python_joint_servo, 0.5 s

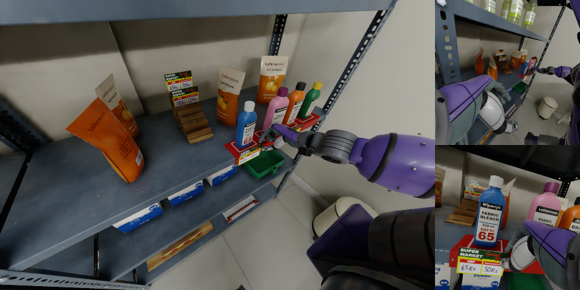R joints 133 119 -130 129 30 -18 68, 402 -390 12, 45 29 -84, 88 -30 36, 6, tips 15 32 124, 15 62 126, 7 44 74, -10 40 66. L joints 96 118 -62 125 156 -74 -17, 241 280 214, -41 -58 -71, -82 58 0, 46, tips 15 -16 124, 23 -78 126, 6 -77 125, -10 -40 66. Torso joints 428. Base. Head -31 44. Camera 157 -43 389, 61 -37 -70, -52 -85 0
right.servo_j([2.328, 2.076, -2.262, 2.247, 0.527, -0.309, 1.186])
right.gripper.move(0.006)
right.move_thumb(0.015, 0.032, 0.124)
right.move_index(0.015, 0.062, 0.126)
right.move_middle(0.007, 0.044, 0.074)
right.move_ring(-0.010, 0.040, 0.066)
left.servo_j([1.676, 2.063, -1.087, 2.180, 2.730, -1.297, -0.296])
left.gripper.move(0.046)
left.move_thumb(0.015, -0.016, 0.124)
left.move_index(0.023, -0.078, 0.126)
left.move_middle(0.006, -0.077, 0.125)
left.move_ring(-0.010, -0.040, 0.066)
torso.move(0.428)
base.move(0.000, 0.000, 0.000)
head.move(-0.549, 0.773)

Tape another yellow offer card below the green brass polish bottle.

right.servo_j([1.861, 2.118, -1.741, 2.323, 0.795, -0.190, 1.013])
right.gripper.move(0.010)
right.move_thumb(0.015, 0.029, 0.124)
right.move_index(0.015, 0.064, 0.125)
left.servo_j([1.675, 2.062, -1.087, 2.179, 2.730, -1.297, -0.296])
left.move_index(0.024, -0.078, 0.126)
head.move(-0.548, 0.773)
